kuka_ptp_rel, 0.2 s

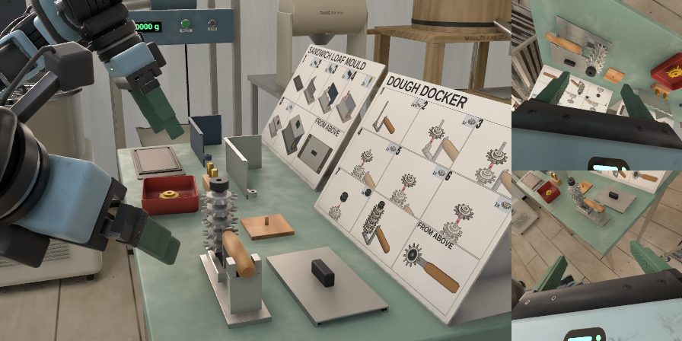R joints 101 35 -33 120 -89 88 10, 466 -85 235, 26 71 -65, 92 -38 -5, 110. L joints -18 119 83 122 -82 92 -94, 465 281 232, 44 3 -90, -39 91 -16, 90. Torso joints 344. Camera 589 -498 434, 1 94 -33, 100 -1 -1

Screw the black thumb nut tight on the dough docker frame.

L: PTP_REL {A1 0.51, A2 -0.51, A3 0.10, A4 1.37, A5 -0.75, A6 -0.26, A7 0.85}
